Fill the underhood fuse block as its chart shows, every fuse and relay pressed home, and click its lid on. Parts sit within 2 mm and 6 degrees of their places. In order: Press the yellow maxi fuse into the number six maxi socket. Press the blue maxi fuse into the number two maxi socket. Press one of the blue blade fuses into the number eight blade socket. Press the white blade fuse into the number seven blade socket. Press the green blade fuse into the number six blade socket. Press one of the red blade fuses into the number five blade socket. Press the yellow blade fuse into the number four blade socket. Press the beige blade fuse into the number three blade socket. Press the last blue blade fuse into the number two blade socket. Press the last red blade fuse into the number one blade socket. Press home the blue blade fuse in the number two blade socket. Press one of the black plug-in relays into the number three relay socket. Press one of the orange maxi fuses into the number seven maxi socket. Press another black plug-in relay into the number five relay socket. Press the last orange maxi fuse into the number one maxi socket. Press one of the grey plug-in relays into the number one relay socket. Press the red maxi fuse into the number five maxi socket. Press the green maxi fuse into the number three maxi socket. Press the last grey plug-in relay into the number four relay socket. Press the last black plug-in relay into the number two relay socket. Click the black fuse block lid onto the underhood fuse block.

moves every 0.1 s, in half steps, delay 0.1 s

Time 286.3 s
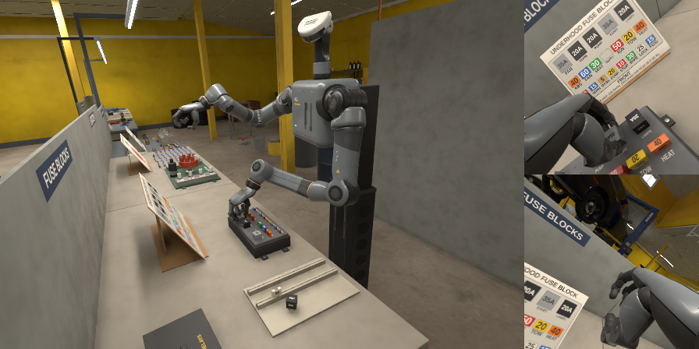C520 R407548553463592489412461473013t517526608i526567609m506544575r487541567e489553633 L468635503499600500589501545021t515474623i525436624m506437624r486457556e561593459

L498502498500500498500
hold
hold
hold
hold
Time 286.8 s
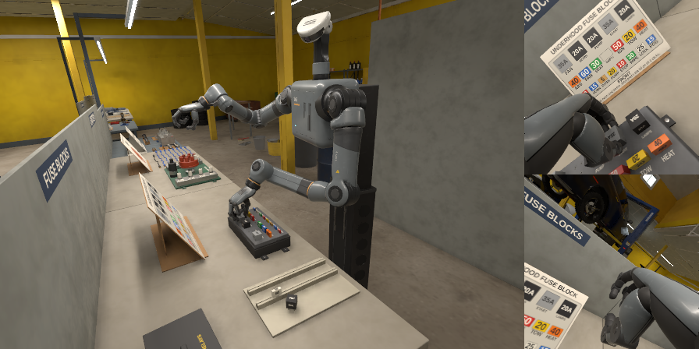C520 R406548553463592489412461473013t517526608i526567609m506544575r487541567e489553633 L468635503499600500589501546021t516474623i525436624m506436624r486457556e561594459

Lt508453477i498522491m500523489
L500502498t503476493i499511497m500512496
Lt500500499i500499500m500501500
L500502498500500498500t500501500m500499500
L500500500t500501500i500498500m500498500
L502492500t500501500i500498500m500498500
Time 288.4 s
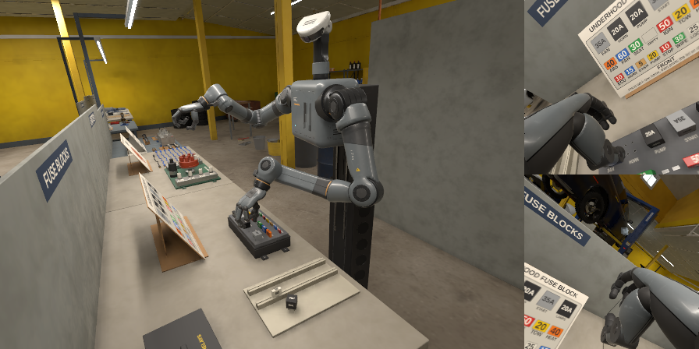C520 R406548552463592489412461473013t517526608i526567609m506544575r487541567e489553634 L479627477500600500579500561040t517482623i526425624m506425625r487460566e577589448

L551500381498474500500e569466470
L551500379498472500500e564464475
L551500379498472498500e560462479
L551500379500474498500e554460484
L551500379500474500500e551462488
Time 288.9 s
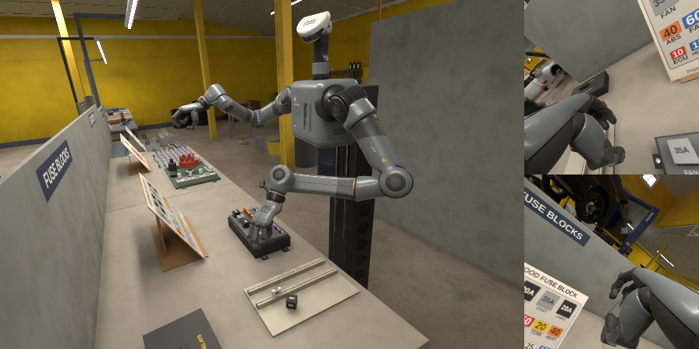C520 R406548552463592489412461473013t517526608i526567609m506544575r487541567e489553634 L493627445500600500561500579040t517482623i526425624m506425625r487460566e595580440

L551500379498474500500e545466491
L549500382498474500500e536470494
R500500500 L549504382498474500500e528474495
L548514388498474500500e520482498
L538530411498478500500e508496501
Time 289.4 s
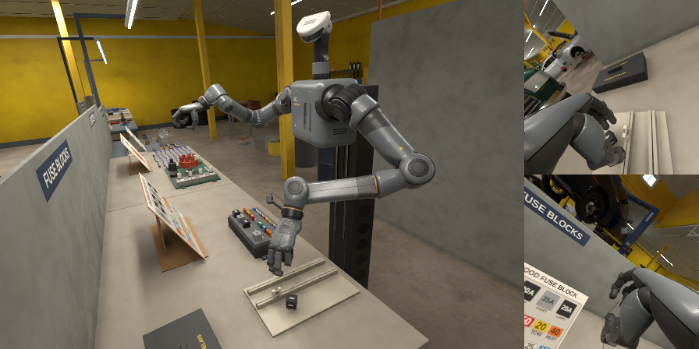C520 R406548553463592489412461473013t517526608i526567609m506544575r487541567e489553634 L506628412500600501541500591040t517482623i526425624m506425625r487460566e607570438

L525544439500482500500e496508504
L512546468500488500500e489514507
L503540492498492500500
L500526502
hold
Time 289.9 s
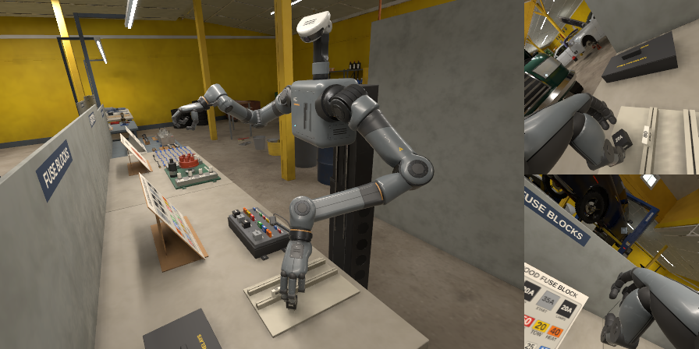C520 R406548552463592489412461473013t517526608i526567609m506544575r487541567e489553634 L513639398500600501526500596040t517482623i526425624m506425625r487460566e606572439

hold
L500500500
L500502500
L500514498
L500524498500502500500
L500526498
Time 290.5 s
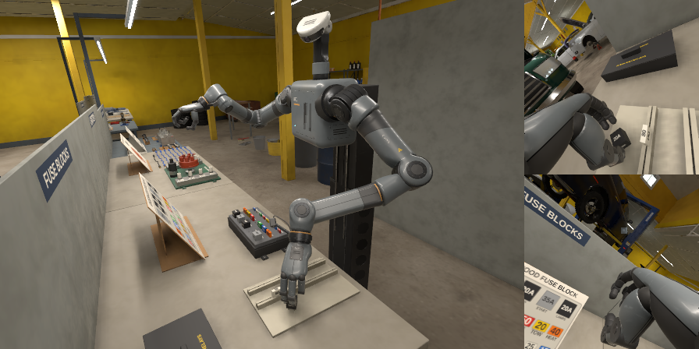C520 R406548552463592489412461473013t517526608i526567609m506544575r487541567e489553634 L512640398500600500526500596040t517482623i526425624m506425625r487460566e606573440

L500522500
hold
hold
hold
hold
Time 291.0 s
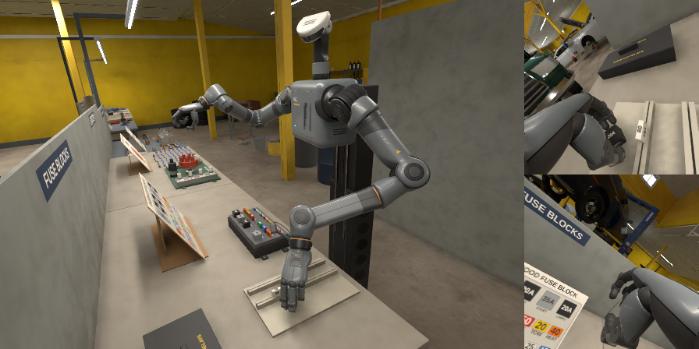C520 R406548552463592489412461473013t517526608i526567609m506544575r487541567e489553634 L512645398500600500527500596040t517482623i526425624m506425625r487460566e605574441

L502504498t500495500i500504500m500505500
L502506498
Li500504500m500505500
Lt500497500i500504500m500505500
Lt500497500i500504500m500505500
Lt500497500i500504500m500505500
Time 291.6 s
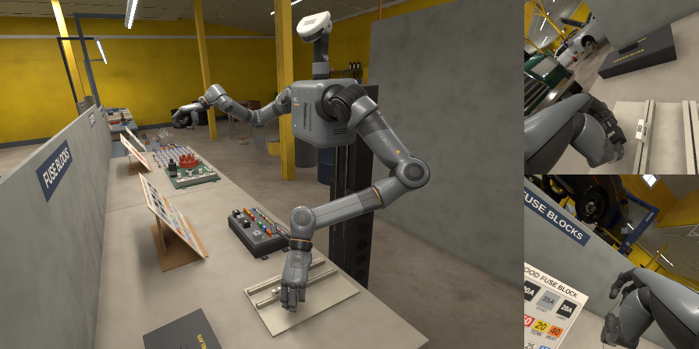C520 R406548552463592489412461473013t517526608i526567609m506544575r487541567e489553634 L513645398500600500527500596030t517477623i526429624m506431625r487460566e605574441

Lt500497500i500504500m500505500
Lt500501500i500504500m500500499
Li500502500m500499499
L500498500t502481495i499507498m500509496r500500499
L500486500t504462485i499516494m500519492r500500497
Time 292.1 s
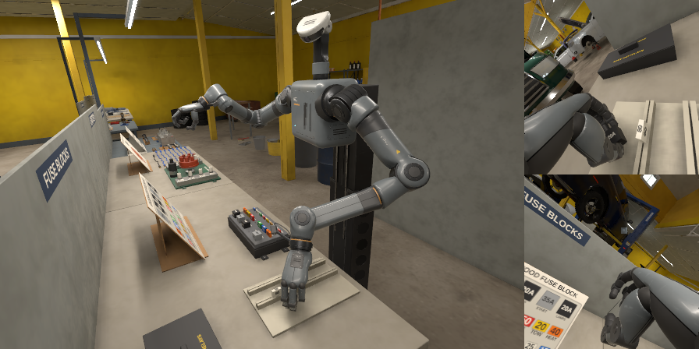C520 R406548552463592489412461473013t517526608i526567609m506544575r487541567e489553634 L513645398500600500527500596026t517477624i525434625m506434624r487460566e605574441

L500470500t507451475i498523490m500525488
L500454500500504500500i498524490r500500497e510480485
L498440504500508498500m500525488r500500497e516472480
L493424523500516500500i498524490e518468482
L485416546500522500500r500500497e518470484
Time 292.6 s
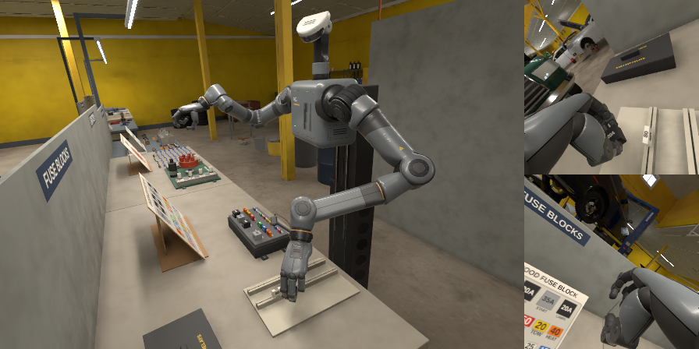C520 R406548552463592489412461473013t517526608i526567609m506544575r487541567e489553634 L512636398500600500530500595021t517473623i525435624m506436624r487460562e607570438

L471436578500526500500e505484487
L460466605500528498500m500525487r500499497e489502493
L455486618500530498500e477516497
L455498620502530500500e470524499
L455502620502530500500r500499498e464530500
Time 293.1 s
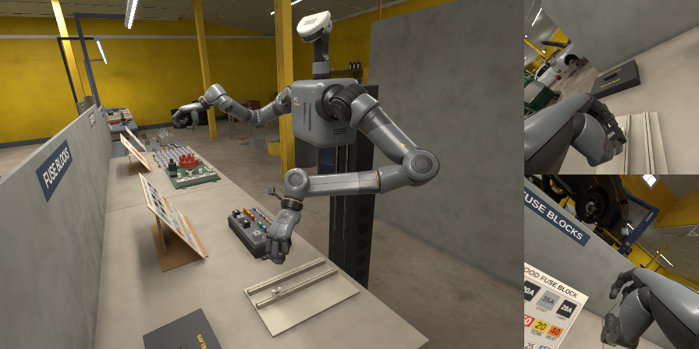C520 R406548553463592489412461473013t517526608i526567609m506544575r487541567e489553634 L504622420500600499552500585021t517473623i525435624m506436624r487459558e607568436

L453500620502530500500e454534503
L455500618502528500500e449538508
L455500620502528500500e443540511
L453500620500530500500e437540515
L455502618500530500500e434540522
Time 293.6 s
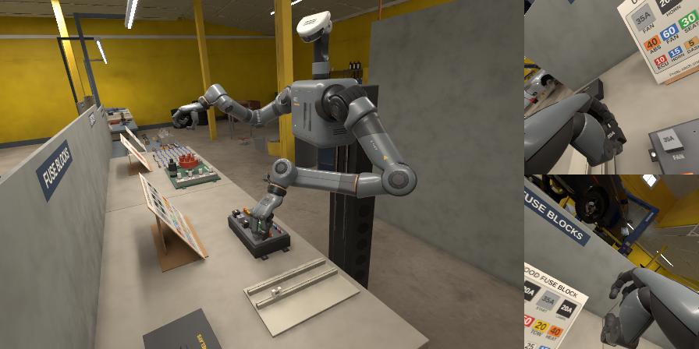C520 R406548552463592489412461473013t517526608i526567609m506544575r487541567e489553633 L492622452501600500573500569021t517473623i525435624m506436624r487458556e594578437

L460508607502526500500e440536523
L466514590502522502500e448528522
L475526563502518502500
L486534538502514500500
L496536515502508500500
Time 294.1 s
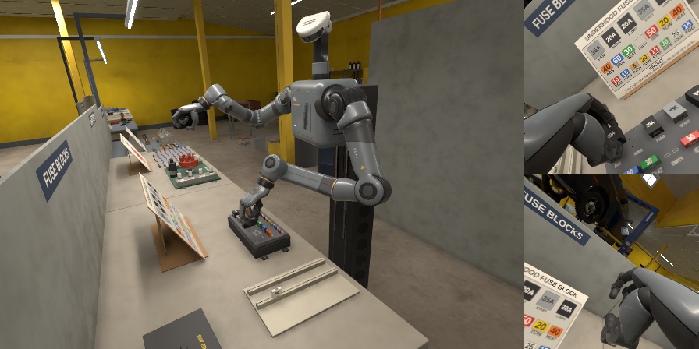C520 R406548553463592489412461473013t517526608i526567609m506544575r487541567e489553634 L481626478500600499587500550021t517473623i525435624m506436624r487458556e579586443

L498530502
L500516500
L500504500
hold
hold
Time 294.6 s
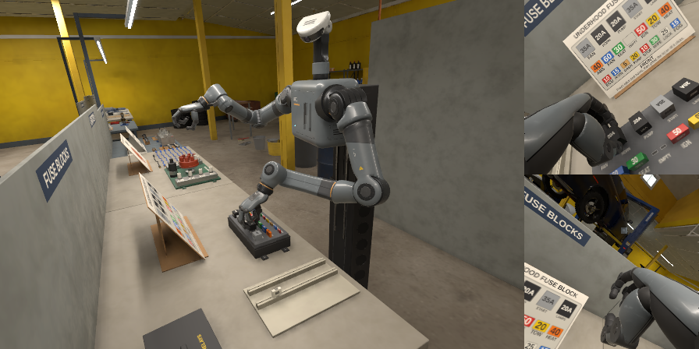C520 R406548552463592489412461473013t517526608i526567609m506544575r487541567e489553634 L481632480500600500588500547021t517473623i525435624m506436624r487458556e579587444

hold
L500500498500506500500
L500502498500510500500
L498506498
L500510500
L500510502
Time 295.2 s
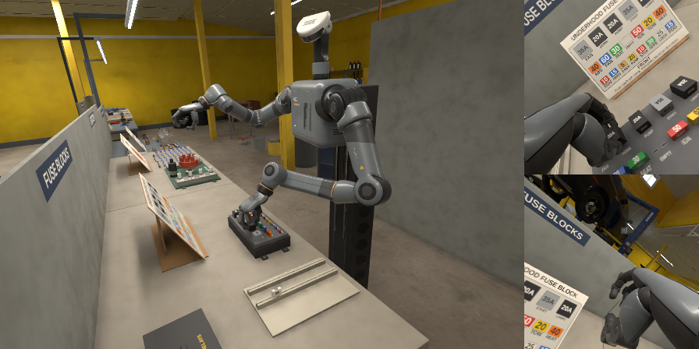C520 R406548552463592489412461473013t517526608i526567609m506544575r487541567e489553634 L480632480500600500590500543021t517473623i525435624m506436624r487458556e579586442

L500510500
L500514500
L502516500
L502520500
L500522498
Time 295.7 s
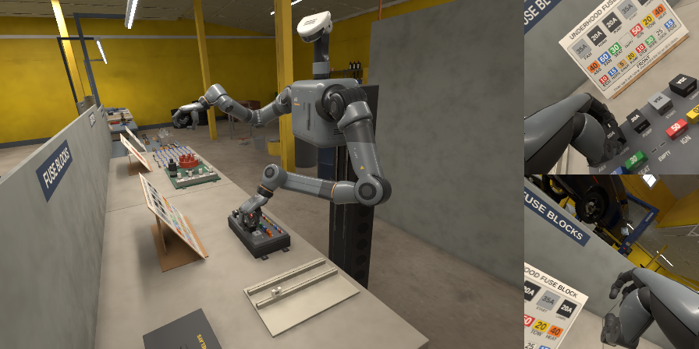C520 R406548553463592489412461473013t517526608i526567609m506544575r487541567e489553634 L480634480499600500590501543021t517473623i525435624m506436624r487458556e579586443

L502524498
L502528498
L502532498
L502534498
L502532498
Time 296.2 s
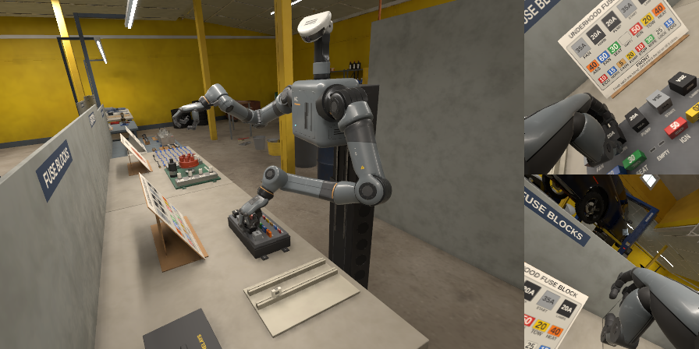C520 R407548553463592489412461473013t517526608i526567609m506544575r487541567e489553634 L480636480499600500590501543020t517473623i525435624m506436624r487458556e580586443

L500502498
L500500498500500498500
hold
hold
hold
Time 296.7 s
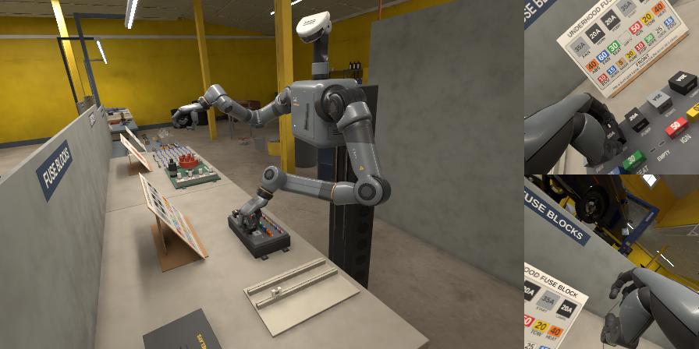C520 R406548552463592489412461473013t517526608i526567609m506544575r487541567e489553633 L480636480500600500590500543021t517473623i525435624m506436624r487458556e580586443

hold
L502502500t503472490i499514496m500514494
Lt500497500i500501500m500502500
L502500500t500501500i500499500m500499500
L502498500t500501500i500499500m500499500
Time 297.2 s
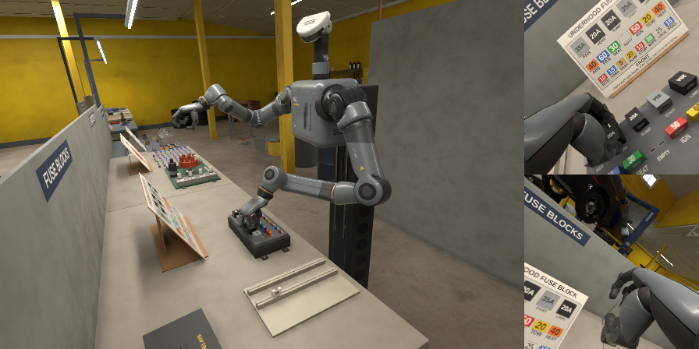C520 R406548553463592489412461473013t517526608i526567609m506544575r487541567e489553634 L480636480500600500590500543022t517474623i525434625m506435625r487458556e580586443

L502492500t500501499i500498499m500499499
L502484498t500502499m500498499
L499480488t500508500i501492500m500493500r500501503
L495480476t500506500m500492500r500502506
L491484459t500504501i500495501m500494501r500502506
